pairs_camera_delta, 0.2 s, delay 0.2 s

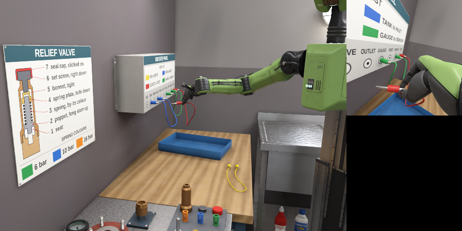R 56 -75 1653, -41 69 60, 11 -61 78, 0, tips 14 37 124, 18 54 126, 7 45 63, -10 43 56. Base. Camera 599, 1 -98 -22

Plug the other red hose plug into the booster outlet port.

position x=-25 y=-36 z=-6 rotation rx=-7.2 ry=+5.4 rz=+4.2 thumb thumb_x=+2 thumb_y=+14 thumb_z=-5 index index_x=+1 index_y=-15 index_z=-6 middle middle_x=+0 middle_y=+0 middle_z=+0 ring ring_x=+0 ring_y=+0 ring_z=+0
